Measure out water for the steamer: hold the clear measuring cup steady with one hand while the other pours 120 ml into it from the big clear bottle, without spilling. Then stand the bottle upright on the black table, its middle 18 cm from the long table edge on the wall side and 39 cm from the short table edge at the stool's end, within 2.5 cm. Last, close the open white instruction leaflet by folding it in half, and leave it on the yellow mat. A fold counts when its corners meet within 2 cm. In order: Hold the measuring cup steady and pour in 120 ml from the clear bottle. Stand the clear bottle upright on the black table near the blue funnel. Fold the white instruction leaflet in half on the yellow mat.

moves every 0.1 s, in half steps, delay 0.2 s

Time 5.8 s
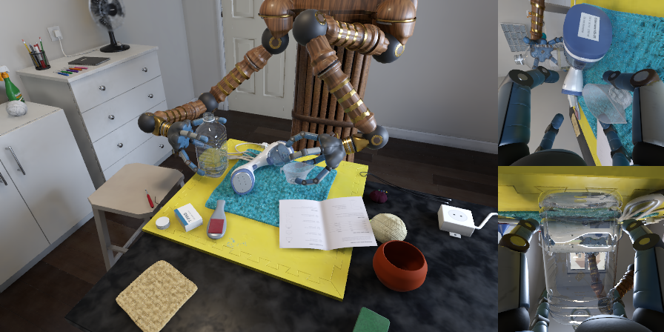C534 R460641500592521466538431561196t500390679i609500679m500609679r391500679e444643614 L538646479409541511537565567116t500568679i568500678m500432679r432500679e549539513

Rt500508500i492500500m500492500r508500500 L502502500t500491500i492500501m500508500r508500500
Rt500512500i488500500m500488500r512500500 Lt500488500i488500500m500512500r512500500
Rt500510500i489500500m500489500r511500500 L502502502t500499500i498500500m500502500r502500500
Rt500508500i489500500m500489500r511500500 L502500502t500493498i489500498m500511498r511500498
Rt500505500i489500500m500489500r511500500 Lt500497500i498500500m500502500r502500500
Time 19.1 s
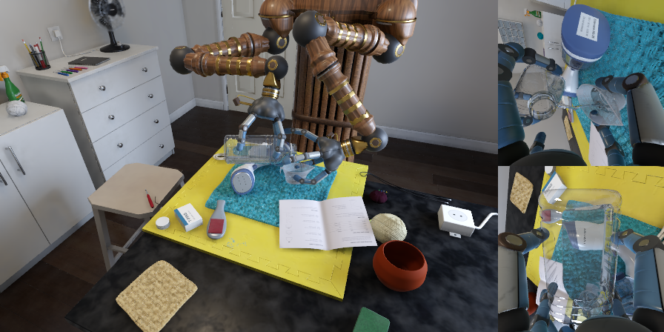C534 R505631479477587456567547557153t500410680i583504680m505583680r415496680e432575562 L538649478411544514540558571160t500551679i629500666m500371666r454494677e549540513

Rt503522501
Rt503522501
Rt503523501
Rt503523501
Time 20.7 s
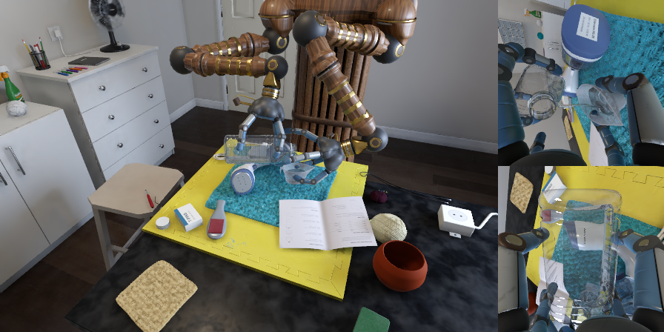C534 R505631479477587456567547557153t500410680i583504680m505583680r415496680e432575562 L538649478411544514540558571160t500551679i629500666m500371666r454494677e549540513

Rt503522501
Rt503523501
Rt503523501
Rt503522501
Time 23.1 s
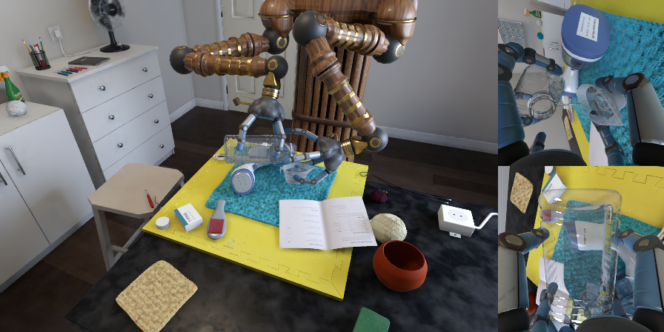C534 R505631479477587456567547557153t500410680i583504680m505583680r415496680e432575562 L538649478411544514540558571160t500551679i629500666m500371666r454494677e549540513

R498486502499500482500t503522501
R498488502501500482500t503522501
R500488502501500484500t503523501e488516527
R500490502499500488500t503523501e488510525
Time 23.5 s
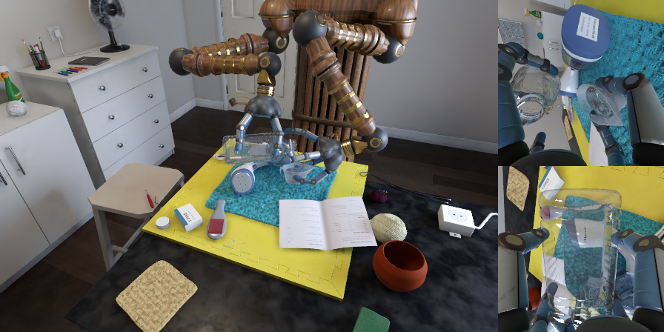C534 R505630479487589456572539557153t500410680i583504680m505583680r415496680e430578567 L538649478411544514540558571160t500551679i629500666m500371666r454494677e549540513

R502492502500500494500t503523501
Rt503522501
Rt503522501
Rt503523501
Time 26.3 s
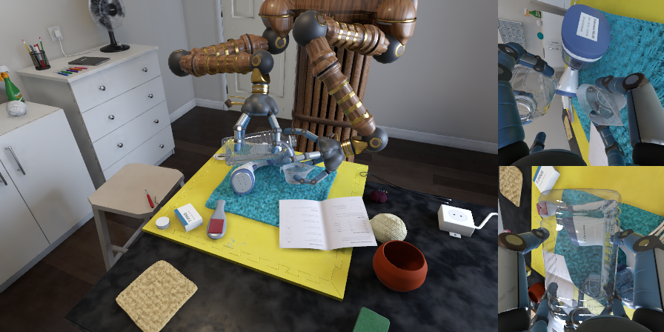C534 R505629478494590456575533557153t500410680i583504680m505583680r415496680e428580571 L538649478411544514540558571160t500551679i629500666m500371666r454494677e549540513

Rt503523501
Rt503523501
Rt503523501
Rt503522501
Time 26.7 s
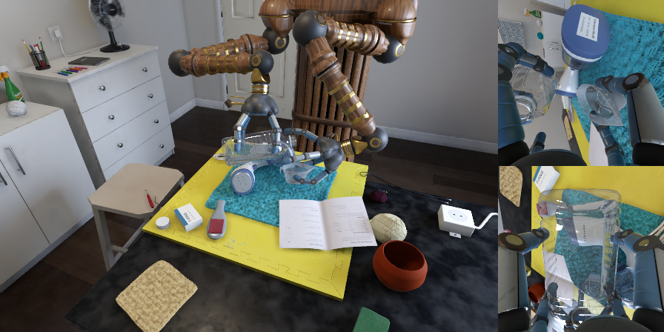C534 R505629478494590456575533557153t500410680i583504680m505583680r415496680e428580571 L538649478411544514540558571160t500551679i629500666m500371666r454494677e549540513

Rt503522501
Rt503523501
Rt503523501
Rt503523501
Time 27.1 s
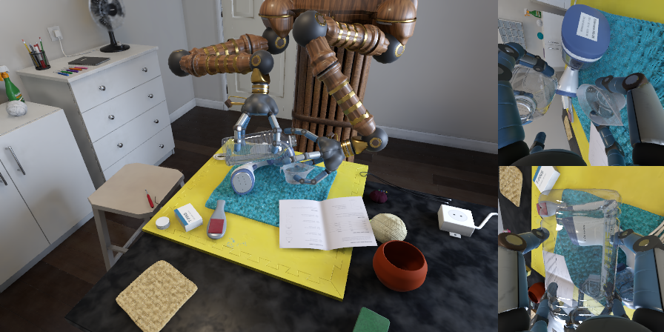C534 R505629478494590456575533557153t500410680i583504680m505583680r415496680e428580571 L538649478411544514540558571160t500551679i629500666m500371666r454494677e549540513

Rt503522501
Rt503522501
Rt503522501
Rt503523501
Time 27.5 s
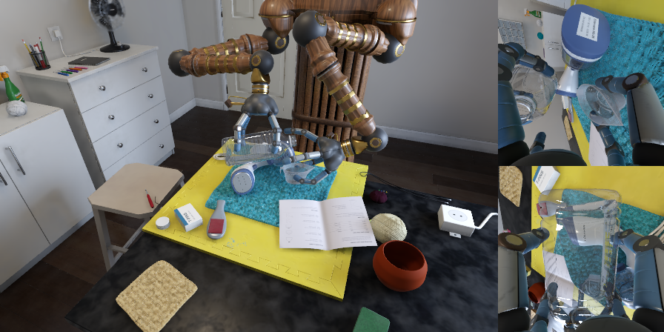C534 R505629478494590456575533557153t500410680i583504680m505583680r415496680e428580571 L538649478411544514540558571160t500551679i629500666m500371666r454494677e549540513

Rt503523501
Rt503523501
Rt503522501
Rt503522501
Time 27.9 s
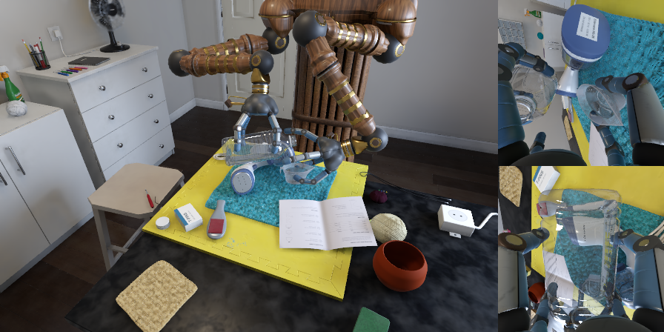C534 R505629478494590456575533557153t500410680i583504680m505583680r415496680e428580571 L538649478411544514540558571160t500551679i629500666m500371666r454494677e549540513

Rt503522501
Rt503523501
Rt503523501
Rt503523501
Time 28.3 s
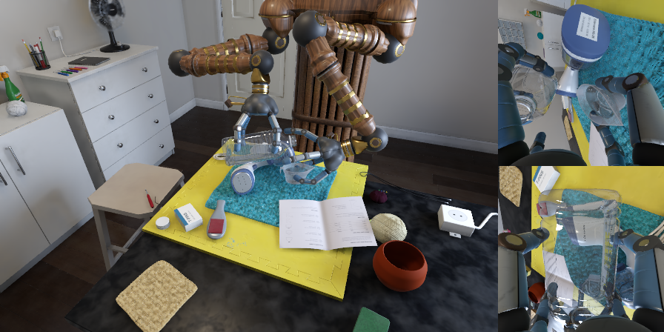C534 R505629478494590456575533557153t500410680i583504680m505583680r415496680e428580571 L538649478411544514540558571160t500551679i629500666m500371666r454494677e549540513

Rt503522501
Rt503522501
Rt503522501
Rt503523501
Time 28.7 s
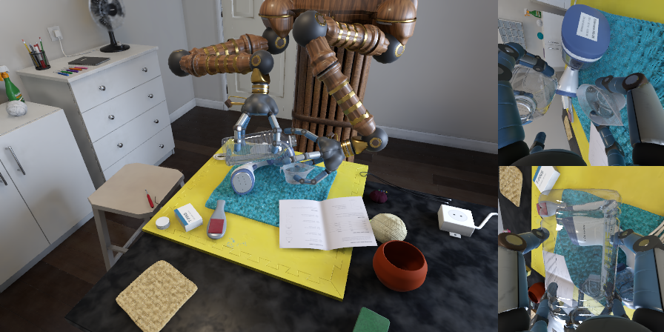C534 R505629478494590456575533557153t500410680i583504680m505583680r415496680e428580571 L538649478411544514540558571160t500551679i629500666m500371666r454494677e549540513

Rt503523501
Rt503523501
Rt503522501
Rt503522501
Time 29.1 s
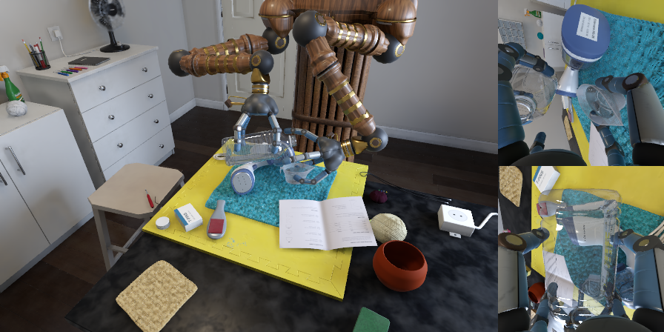C534 R505629478494590456575533557153t500410680i583504680m505583680r415496680e428580571 L538649478411544514540558571160t500551679i629500666m500371666r454494677e549540513

Rt503522501
Rt503523501
Rt503523501
Rt503523501
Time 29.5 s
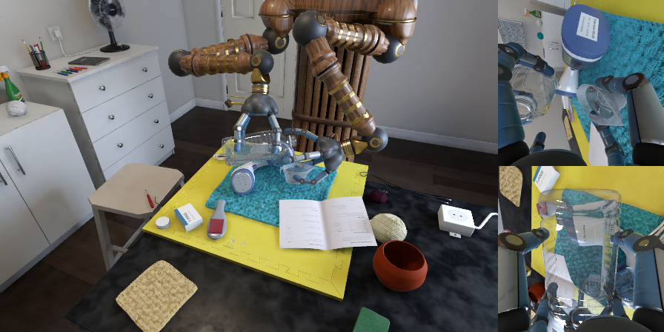C534 R505629478494590456575533557153t500410680i583504680m505583680r415496680e428580571 L538649478411544514540558571160t500551679i629500666m500371666r454494677e549540513

Rt503522501
Rt503522501
Rt503522501
Rt503523501
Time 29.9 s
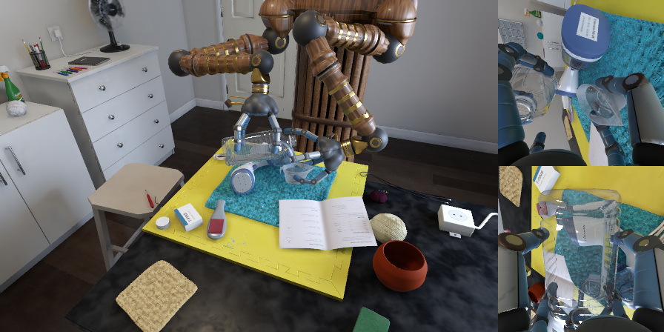C534 R505629478494590456575533557153t500410680i583504680m505583680r415496680e428580571 L538649478411544514540558571160t500551679i629500666m500371666r454494677e549540513

Rt503523501
Rt503523501
Rt503522501
Rt503522501
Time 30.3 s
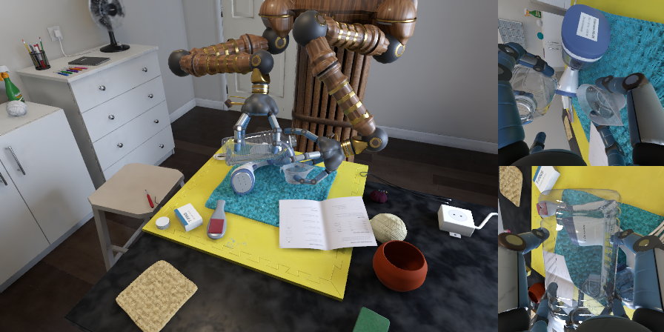C534 R505629478494590456575533557153t500410680i583504680m505583680r415496680e428580571 L538649478411544514540558571160t500551679i629500666m500371666r454494677e549540513

Rt503522501
Rt503523501
Rt503523501
Rt503523501
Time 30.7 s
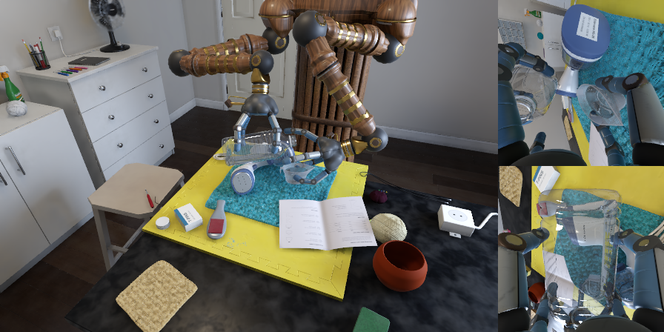C534 R505629478494590456575533557153t500410680i583504680m505583680r415496680e428580571 L538649478411544514540558571160t500551679i629500666m500371666r454494677e549540513

Rt503522501
Rt503522501
Rt503522501
Rt503523501
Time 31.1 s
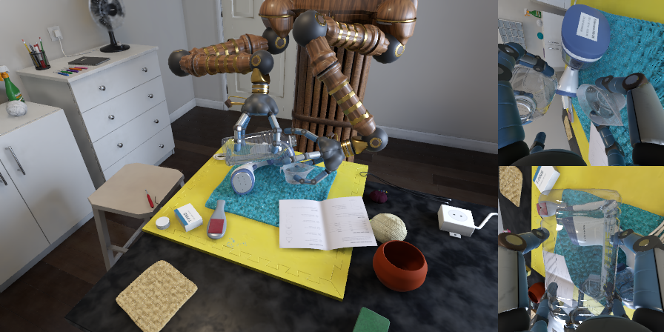C534 R505629478494590456575533557153t500410680i583504680m505583680r415496680e428580571 L538649478411544514540558571160t500551679i629500666m500371666r454494677e549540513

Rt503523501
Rt503523501
Rt503522501
Rt503522501
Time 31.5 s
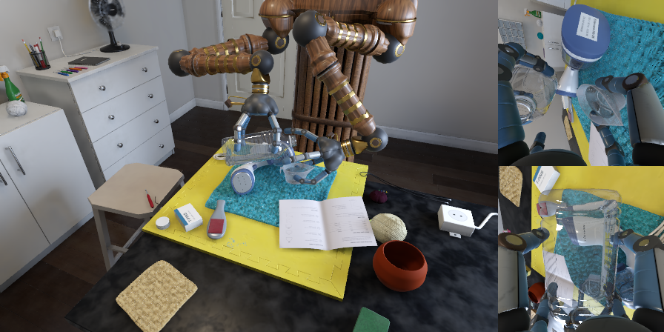C534 R505629478494590456575533557153t500410680i583504680m505583680r415496680e428580571 L538649478411544514540558571160t500551679i629500666m500371666r454494677e549540513

Rt503522501
Rt503523501
Rt503523501
Rt503523501
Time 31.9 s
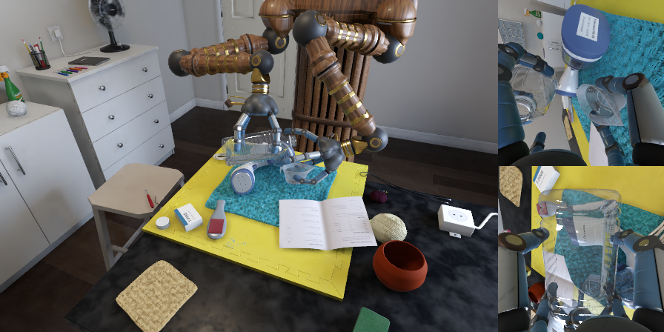C534 R505629478494590456575533557153t500410680i583504680m505583680r415496680e428580571 L538649478411544514540558571160t500551679i629500666m500371666r454494677e549540513

Rt503522501
Rt503522501
Rt503522501
Rt503523501
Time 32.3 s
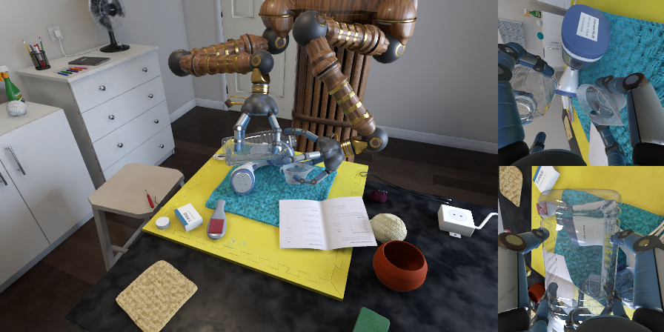C534 R505629478494590456575533557153t500410680i583504680m505583680r415496680e428580571 L538649478411544514540558571160t500551679i629500666m500371666r454494677e549540513

Rt503523501
Rt503523501
Rt503522501 Lt500499500i498500502m500502502r501507500
R498488502500500494500t503522501 Lt500527500i445500513m500555513r466505502
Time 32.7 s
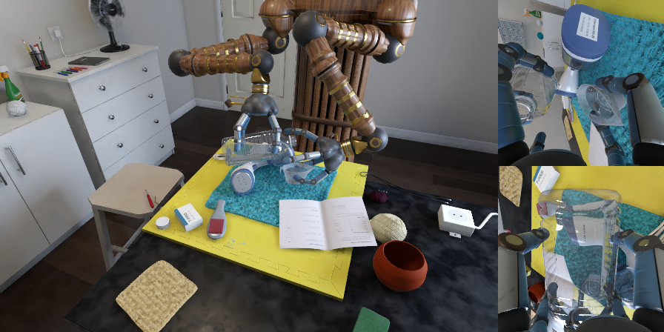C534 R505629478494590456575533557153t500410680i583504680m505583680r415496680e428580571 L538649478411544514540558571160t500551679i629500666m500371666r454494677e549540513

R492476501499500484500t503522501 Lt500536499i450500513m500549513r455506500
R484466501500500476500t503523501 Lt500532498m500540508r459504499
R480458501500500472500t503523501 Lt500509499m500512501r488502499
R478456498500500470500t503522501 Lt500496501r504500501
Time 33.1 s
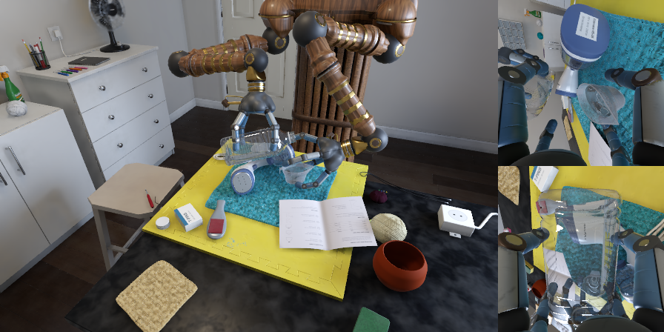C534 R504626478502590456578527557153t500410680i583504680m505583680r415496680e426582575 L538649478411544514540558571144t500579679i585500679m500415679r422499679e549540513

R479454489500500468500t503523501 Lr509499501
R480456475498502468500t503523501
R479462459498502468500t503523501
R484470445498502468500t503523501e511536489
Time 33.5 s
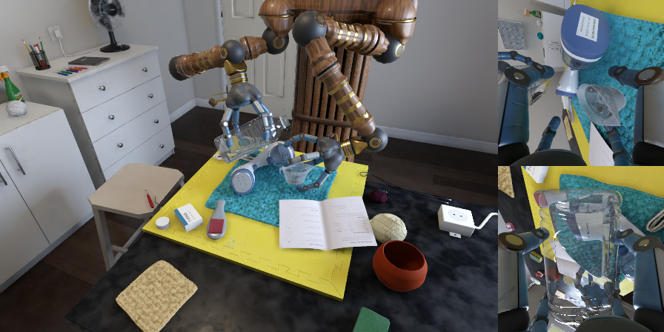C534 R499617476524587456582506557153t500410680i583504680m505583680r415496680e424589585 L538649478411544514540558571139t500580679i579500679m500421679r419500679e549540513

R487478433496504468500t503523501e516536479
R489480427496506468500t503523501e520536470
R487480425496506468500t503523501e522532466
R488480425496506468500t503523501e525534462 L510492501
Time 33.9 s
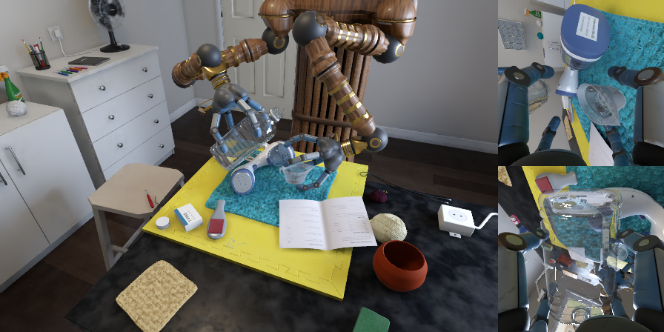C534 R496611463545577454582486556153t500410680i583504680m505583680r415496680e426597583 L538649478411544514540558571139t500579679i579500679m500421679r421500679e549540513

R488480425494506470500t503523501e529534460 L522484498
R491486426494508470500t503523501e529530460 L532480498
R491490426494512472500t503523501e529528462 L538478497
R491494426494516474500t503523501e528528466 L538476499500498500500
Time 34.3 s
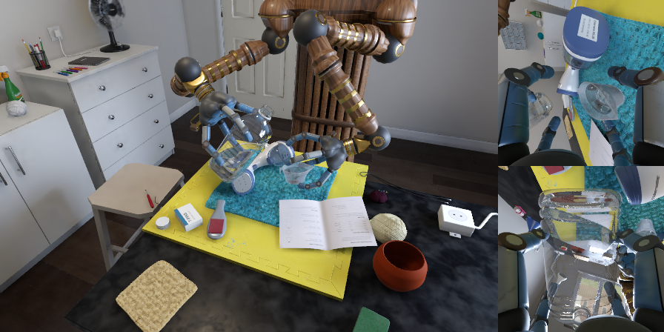C534 R493608446561562451578467554153t500410680i583504680m505582680r415496680e432605575 L541647478411544514540558571139t500579679i579500679m500421679r421500679e549540512

R493500426494522478500t503523501e528530472 L540474497496496498500
R493506428493526480500t503523501e526532478 L542478497492494497500
R495510430493528482500t503523501e527532482 L540478499490492495500
R495512430493530482500t503523501e527530480 L540480499485490493500
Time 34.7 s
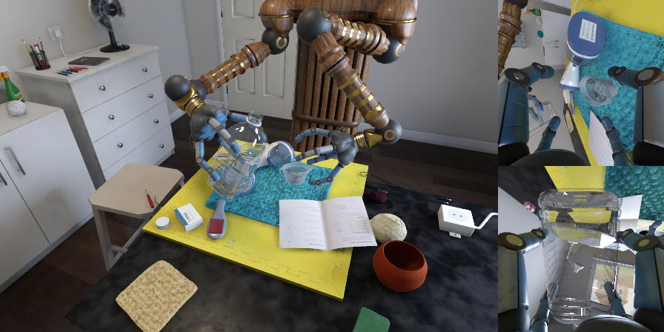C534 R491607428565548441576453545153t500410680i583504680m505582680r416496680e438611568 L549642477411545511539559571139t500579679i579500679m500421679r421500679e551537510

R497512430493530482500t503523501e529528480 L540484499483488493500
R495514430493530482500t503523501e530526476 L540486499483486491500
R497512428493530482500t503523501e532524474 L538486497483486489500
R495512428493530482500t503523501e532518470 L538488493485486489500
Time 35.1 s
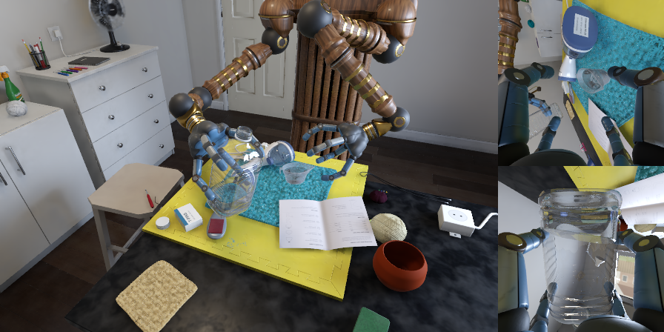C534 R488611412557535426576444532153t500410680i583504680m505582680r416496680e443617564 L558639476414550498536565567139t500579679i579500679m500421679r421500679e552533512

R497512430495530482500t503523501 L537492491487486487500
R501514428495530486500t503523501 L535496487489486483500e469514540
R505518425495528488500t503523501 L531498486493486480500e463520549
R508526423495528492500t503523501 L529500486495486480500
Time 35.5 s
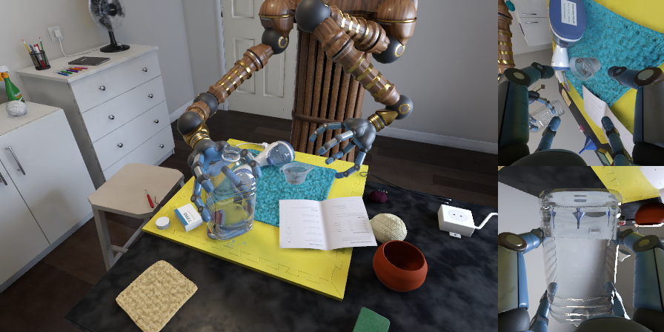C534 R486615395544525414573434518153t500410680i583504680m505582680r416496680e450622558 L566637473420557483536568564139t500579679i579500679m500421679r421500679e551529516

R514532419498528496500t503523501 L533500484492486478500e477510542
R520536416498526498500t503523501 L533500484492486478500e464530553
R518538416498526500500t503523501 L531500484492486478500e464534555
R516538423500526502500t503523501 L531502484492486478500
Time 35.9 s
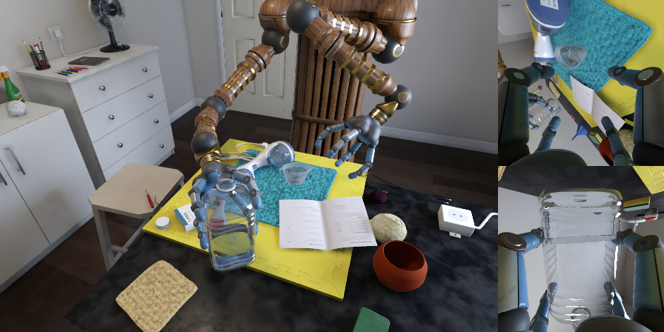C534 R486623376528521406572430506153t500410680i583504680m505582680r416496680e460622548 L573638469432568473540566564139t500579679i579500679m500421679r421500679e544532526

R517536433500522502500t503523501 L531502484493484480500
R516532447498516500500t503523501 L531502484493486480500
R513528463500512500500t503523501 L529500484495486480500
R510522477500508502500t503523501 L527500486495486480500
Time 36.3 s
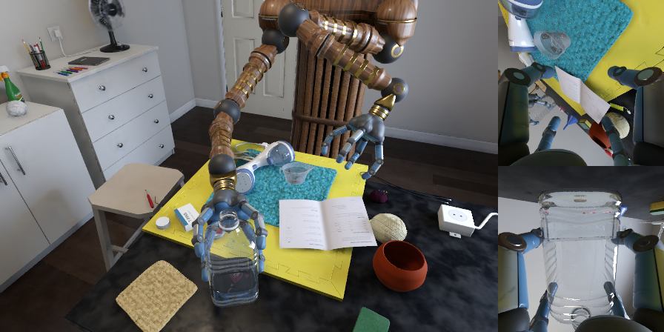C534 R488633360513521403572430495153t500410680i583504680m505582680r416496680e475620534 L580638465447576463543562565139t500579679i579500679m500421679r421500679e538537536

R507518487t503523501 L525500488495488482500e487512535
R506514494t503523501 L521500488495490484500e490510529
R504512498500502500500t503523501 L519502491495492486500e490510525
R506506500t503523501 L514502495495494490500e491512519
